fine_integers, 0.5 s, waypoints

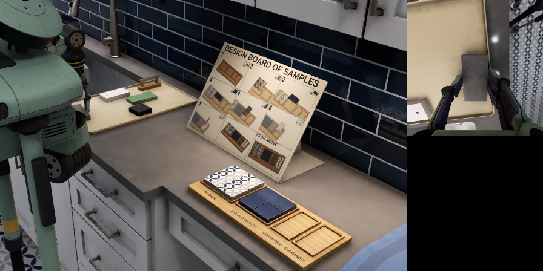R 442 349 946, 0 1 -100, -99 15 0, 49. Base. Camera -259 -1144 1681, 57 68 -46, 77 -63 3
44246,34875,94550,-20436,23807,74,4943,0,0,0

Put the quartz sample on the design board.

44323,34308,97221,-20438,23817,93,3972,-7,22,1
